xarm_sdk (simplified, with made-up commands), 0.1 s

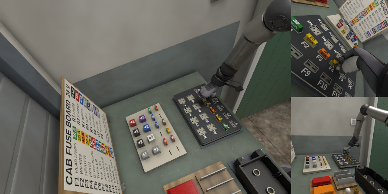R 296 -496 50, 0 0 -100, 100 -3 0, 0, tips 13 31 105, 14 47 106, 5 38 53, -8 36 47. Base. Camera 619 -99 737, -7 -64 -77, -93 32 -19
arm.set_servo_cartesian([296.5, -496.0, 50.0, 179.8, -0.2, 88.1])
arm.set_gripper_position(0)
arm.move_thumb(13.3, 30.7, 104.8)
arm.move_index(14.4, 47.0, 106.2)
arm.move_middle(5.5, 38.2, 52.6)
arm.move_ring(-8.5, 35.6, 47.3)
base.move(0.0, 0.0, 0.0)

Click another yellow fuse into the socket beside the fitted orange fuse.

arm.set_servo_cartesian([297.4, -495.9, 60.2, 179.8, -0.2, 88.2])
arm.set_gripper_position(14)
arm.move_thumb(13.3, 28.7, 104.8)
arm.move_index(13.4, 49.0, 106.2)
arm.move_middle(5.5, 38.2, 52.5)
arm.move_ring(-8.4, 35.7, 47.9)
base.move(-0.1, -0.1, 0.0)
